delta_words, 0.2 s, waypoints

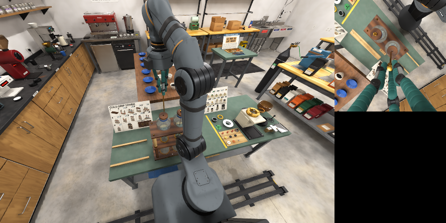R -22 340 461, 2 100 5, 22 5 -98, 17. Base. Camera 1054, 0 73 68, 100 0 0

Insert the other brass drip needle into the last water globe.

R left 3 down 23 close 8 B500500500
